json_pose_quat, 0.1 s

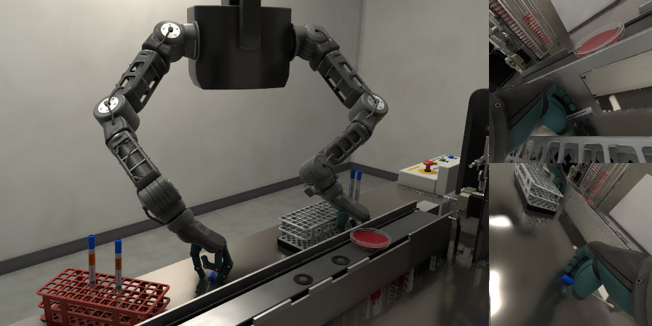R 582 -249 865, 1 2 -100, 45 89 3, 27, tips 15 26 124, 24 68 125, 6 68 126, -10 40 66. L 545 156 866, 8 4 -100, -66 -75 -8, 18, tips 15 -31 124, 23 -65 125, 6 -64 125, -10 -40 66. Base. Camera 1466 -450 1398, -91 29 -28, 30 95 1
{"right": {"position": [0.582, -0.249, 0.865], "rotation": [0.003, 0.230, 0.973, 0.012], "gripper": 0.027, "thumb": [0.015, 0.026, 0.124], "index": [0.024, 0.068, 0.125], "middle": [0.006, 0.068, 0.126], "ring": [-0.010, 0.040, 0.066]}, "left": {"position": [0.545, 0.156, 0.866], "rotation": [0.032, -0.935, 0.351, -0.029], "gripper": 0.018, "thumb": [0.015, -0.031, 0.124], "index": [0.023, -0.065, 0.125], "middle": [0.006, -0.064, 0.125], "ring": [-0.010, -0.040, 0.066]}, "base": [0.000, 0.000, 0.000]}

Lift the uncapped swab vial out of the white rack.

{"right": {"thumb": [0.015, 0.025, 0.125], "ring": [-0.010, 0.040, 0.065]}, "left": {"position": [0.542, 0.155, 0.863], "rotation": [0.012, -0.913, 0.407, -0.008], "gripper": 0.002, "thumb": [0.016, -0.043, 0.120], "index": [0.023, -0.060, 0.124], "middle": [0.006, -0.058, 0.123], "ring": [-0.010, -0.040, 0.063]}}
